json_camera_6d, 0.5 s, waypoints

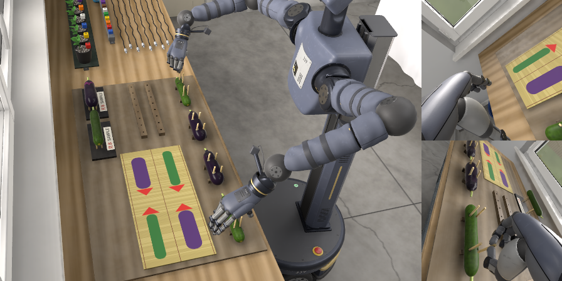R -135 -297 2017, -12 76 64, -20 61 -77, 0, tips 18 36 106, 19 53 107, 7 44 70, -10 41 62, -21 40 56. L 58 222 1325, -6 72 69, 94 -19 29, 96, tips 15 12 123, 21 -106 124, 4 -106 125, -13 -107 122, -28 -104 102. Base. Camera 2042, 6 -72 -69
{"right": {"position": [-0.135, -0.297, 2.017], "rotation": [0.972, 0.220, -0.078, -0.200, 0.611, -0.766], "gripper": 0.000, "thumb": [0.018, 0.036, 0.106], "index": [0.019, 0.053, 0.107], "middle": [0.007, 0.044, 0.070], "ring": [-0.010, 0.041, 0.062], "little": [-0.021, 0.040, 0.056]}, "left": {"position": [0.058, 0.222, 1.325], "rotation": [-0.340, -0.662, 0.668, 0.938, -0.192, 0.288], "gripper": 0.096, "thumb": [0.015, 0.012, 0.123], "index": [0.021, -0.106, 0.124], "middle": [0.004, -0.106, 0.125], "ring": [-0.013, -0.107, 0.122], "little": [-0.028, -0.104, 0.102]}, "base": [0.000, 0.000, 0.000]}

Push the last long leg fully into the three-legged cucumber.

{"right": {"position": [-0.139, -0.284, 2.014], "rotation": [0.972, 0.224, -0.074, -0.200, 0.617, -0.761], "gripper": 0.000, "thumb": [0.018, 0.038, 0.106], "index": [0.019, 0.052, 0.107], "middle": [0.007, 0.044, 0.070], "ring": [-0.010, 0.040, 0.062], "little": [-0.021, 0.040, 0.056]}, "left": {"position": [0.058, 0.222, 1.325], "rotation": [-0.340, -0.662, 0.667, 0.938, -0.192, 0.288], "gripper": 0.096, "thumb": [0.015, 0.012, 0.123], "index": [0.021, -0.106, 0.124], "middle": [0.004, -0.106, 0.125], "ring": [-0.013, -0.107, 0.122], "little": [-0.028, -0.104, 0.102]}, "base": [0.000, 0.000, -0.001]}
